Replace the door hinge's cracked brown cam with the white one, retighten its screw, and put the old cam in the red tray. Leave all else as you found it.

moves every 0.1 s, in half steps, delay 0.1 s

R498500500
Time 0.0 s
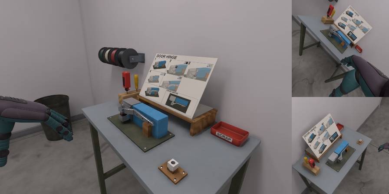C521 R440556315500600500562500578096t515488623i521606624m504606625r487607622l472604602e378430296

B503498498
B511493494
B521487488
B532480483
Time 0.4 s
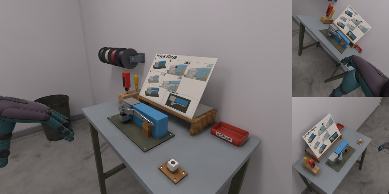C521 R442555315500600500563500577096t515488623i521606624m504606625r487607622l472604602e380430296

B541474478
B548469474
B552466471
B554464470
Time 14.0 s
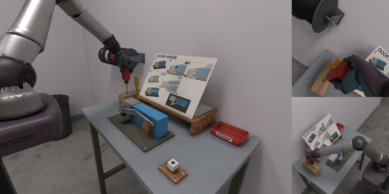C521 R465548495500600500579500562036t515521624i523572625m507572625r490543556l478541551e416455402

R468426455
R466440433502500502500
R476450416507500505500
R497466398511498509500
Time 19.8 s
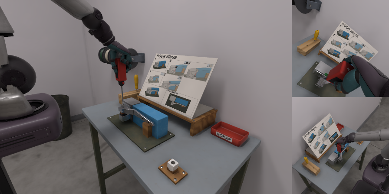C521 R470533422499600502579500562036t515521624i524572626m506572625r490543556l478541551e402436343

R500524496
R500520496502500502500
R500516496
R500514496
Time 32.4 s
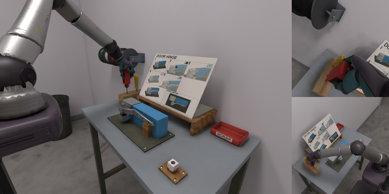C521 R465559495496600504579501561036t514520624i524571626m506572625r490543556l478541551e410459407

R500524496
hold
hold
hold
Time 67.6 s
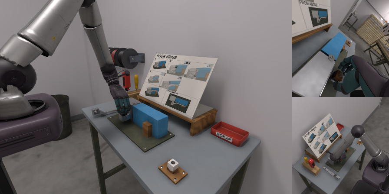C521 R469585423501600500563499422042t515518624i521575625m504575625r487576622l472578610e445460394

Rt500506500i500494500m500494500r500494500l500495500
Rt500502500i500499500m500499500l500494500
Rt500506499i500497499m500498499r500495500l500494500
Rt500504500i500495500m500495500r500495500l500495500
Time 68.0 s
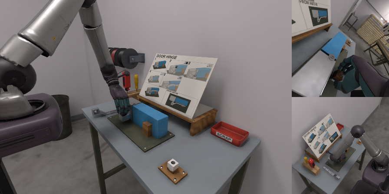C521 R469585423501600500563499422036t515522624i521573625m504573625r487570622l472573610e445460394

Ri500496500m500495500r500495500l500495500
Ri500496500m500496500r500496500l500496500
Rt500503500i500495500m500495500
Rt500504500
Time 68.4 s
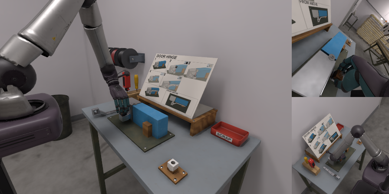C521 R469585423501600500563499422027t515526624i521568625m504568625r487565622l472567610e445460394

Rt500501500i500499500m500499500
Rt500504499i500499499r500497500l500497500
Rt501510498i500496499m500498499
Rt501513496i499494498m500497498
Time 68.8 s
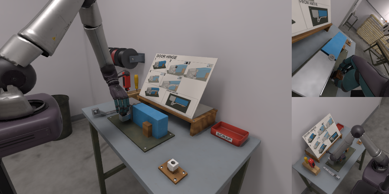C521 R469585423501600500563499422023t515528624i521566625m504566625r487563622l472565610e445460394

Rt501511497
Rt500512497i499491498m500494499r500498500l500498500
Rt500511497i500491498
hold
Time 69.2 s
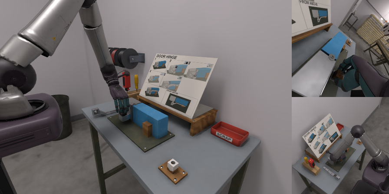C521 R469585423501600500563499422021t515529624i521566625m504566625r487561622l472563610e445460394

hold
R500488496502502500500
R502478496
R502468496
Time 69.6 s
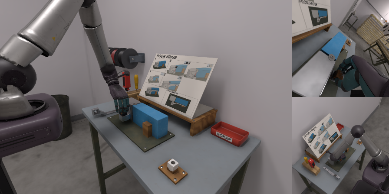C521 R469584423501600500562500422021t515529624i521565625m503565626r487560622l473562610e445460394

R502462496
R500454498500500502500
R500446498
R500444498
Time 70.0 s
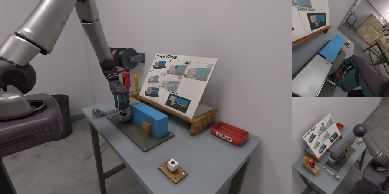C521 R469578423500600500562500422021t515529624i521565625m503565626r487560622l472562610e443457390

R500448496
R500466496
R500482498
Re506500495
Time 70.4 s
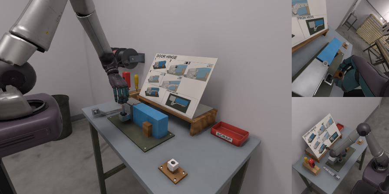C521 R469570423500600500562500422021t515529624i521565625m503565626r487560622l473562610e440452386

hold
hold
hold
hold
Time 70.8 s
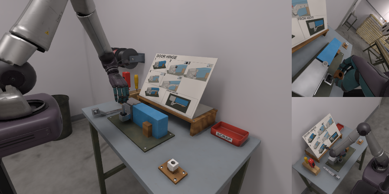C521 R469570423500600500562500422021t515529624i521565625m504565626r487560622l473562610e441452385

R518498482500492502500
R539498466498484504500
R565498446495474507500
R584498432493466509500
R597498423491462511500
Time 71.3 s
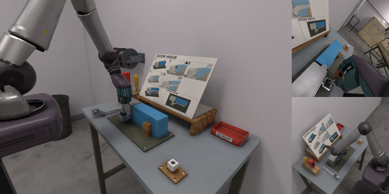C521 R474570419498600499568501426021t515529624i521565625m504565626r487560622l472562610e442451382

R603496418491458511500e525490442
R605498416491458513500
R607496416491458513500
R607498416491458511500
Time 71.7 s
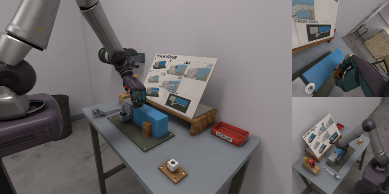C521 R491570406492599493583503444021t515529624i521565625m504565626r487560622l472562610e445449373

R605496416491456511500
R605498416491456511500
R605498416491456511500
R605498416491458511500e539514444
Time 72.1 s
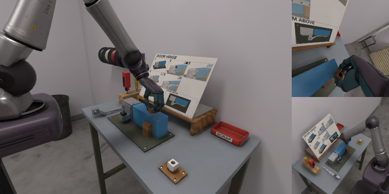C521 R509570393487598485594507466021t515529624i521565625m504565626r487560622l472562610e450449365

R605496418493458511500
R605498422493456511500
R606498426493456509500t500512497i500493498m501495497
R605500438497454506500
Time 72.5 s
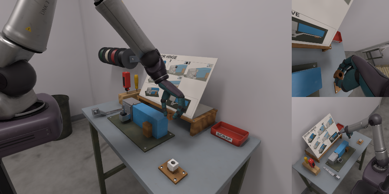C521 R527569379485596477599513489021t515529624i521565625m504565626r487560622l472562610e456452355

R606500452500454504500
R606502472504454502500e556550427
R604502491510456499500
R600504513514458495500
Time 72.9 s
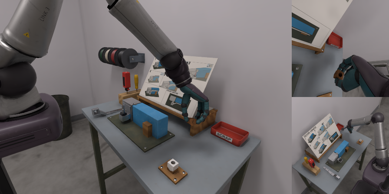C521 R545570370488595472597517515021t515529624i521565625m504565625r487560622l472562610e465458345

R595506530519460492500
R588506544521460490500
R585506555525462490500
R584506559527464490500
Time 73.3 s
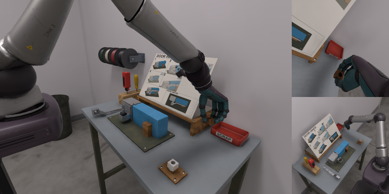C521 R562571375497598479591512539021t515529624i521565625m504565625r487560622l472562610e474470334

R584508563527464490500e554620449
R584508563527464488500e555634461
R584508563527464488500
R580508559527466488500
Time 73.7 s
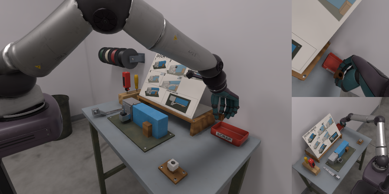C521 R577573385505600494581500558021t515529624i521565625m504565625r487560622l472562610e484488326

R573512556525468490500
R558532545519474492500
R543554532516480495500
R522566518
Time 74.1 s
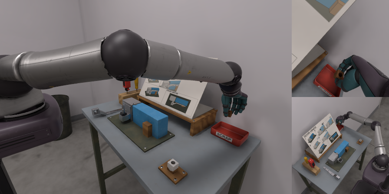C521 R590575395510599509569486571021t515529624i521565625m504565625r487560622l472562610e491511328

R509562509
R500540504502498498500
hold
R496506500500500498500
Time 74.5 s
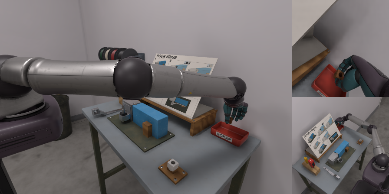C521 R593585398511598514565483574021t515529624i521565625m504565625r487560622l472562610e493522333

hold
hold
hold
R496514502t502512497m500495499
